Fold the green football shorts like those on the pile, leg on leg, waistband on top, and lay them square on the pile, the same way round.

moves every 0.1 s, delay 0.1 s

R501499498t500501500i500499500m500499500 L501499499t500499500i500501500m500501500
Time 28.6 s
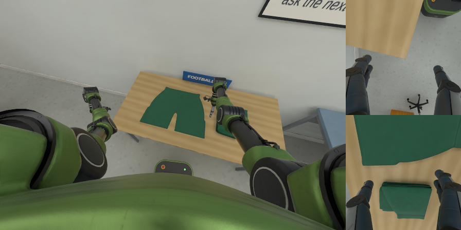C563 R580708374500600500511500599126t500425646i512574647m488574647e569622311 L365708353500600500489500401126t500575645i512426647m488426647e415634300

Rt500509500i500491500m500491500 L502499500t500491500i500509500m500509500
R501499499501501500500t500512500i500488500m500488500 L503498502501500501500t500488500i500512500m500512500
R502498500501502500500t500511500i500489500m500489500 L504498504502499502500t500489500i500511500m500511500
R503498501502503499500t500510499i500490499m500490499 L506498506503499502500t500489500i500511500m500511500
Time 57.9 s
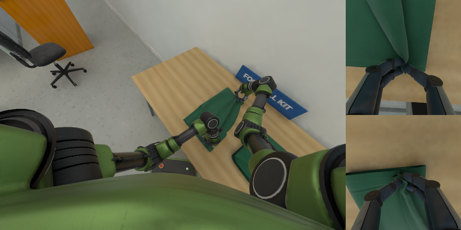C564 R625687376500600500555500417000t500491645i512507646m488508646e587632289 L552688291500600500555500417000t500507643i512492645m488494645e469652264

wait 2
R500498499t500525484i500480489m500479489 L498500499t500478487i500518491m500517491
Rt500507494i500497496m500496496 L498499499t500496496i500502497m500501497
R499496500t500485500i500517500m500515500 Lt500517502i500484501m500482501
R499496500t500477502i500524501m500522501 L499498499t500525502i500477501m500476501
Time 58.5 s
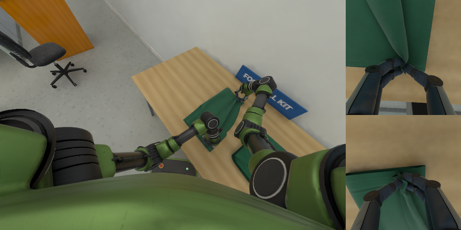C564 R626687376500600500555500417004t500490643i512510645m488511645e587633289 L552688291500600500555500417002t500509642i512490644m488490645e469652264

Rt500474502i500525501m500524501 Lt500527503i500475502m500475502
R499497499t500484501i500514500m500514500 L499497499t500514501i500486501m500487501
Rt500495500i500505500m500505500 Lt500504500i500495500
Rt500501500 L499498500
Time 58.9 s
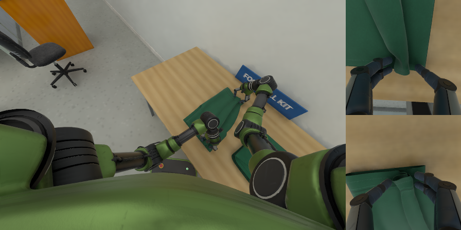C564 R626686376500600500555500417049t500466645i512532646m488532647e587632289 L552687290500600500555500417048t500533645i512468646m488468647e469652264

Ri500499500m500499500 Lt500499500i500501500m500501500
Ri500499500
Rm500499500
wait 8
L499500499
R499499499
R499501498 L500502498
R499502498499501500500 L500503498
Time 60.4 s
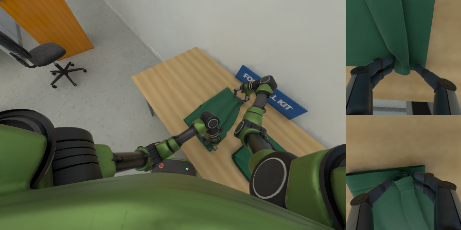C564 R626687376500600500555500417047t500467645i512531646m488531647e587633289 L552687291500600500555500417046t500532645i512469646m488469647e469652264

R500503497 L501503497500501499500
R500503496 L501503497
R501502495 L502502495
R501500493 L503501494
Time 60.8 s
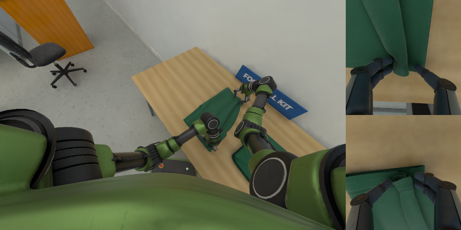C564 R626688375500600499554500416047t500467645i512531646m488531647e587633289 L553688290501600500555500416046t500532645i512469646m488469647e469652264

R503499492 L504500493
R503499491 L505500493
R504499489 L506499492
R505499488 L507499491
